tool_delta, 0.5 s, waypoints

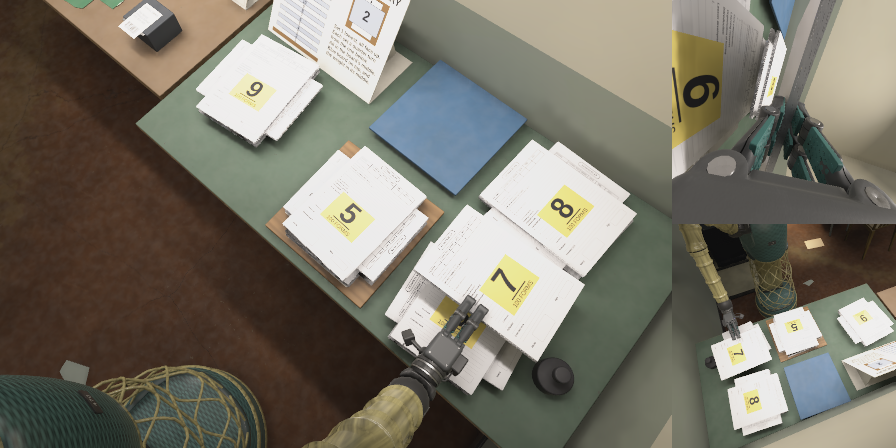R 214 995 178, 64 14 76, 9 -99 11, 11. Base. Camera 1160, -6 93 35, 100 7 0

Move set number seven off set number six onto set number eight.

R507511638498490502489 B500500500
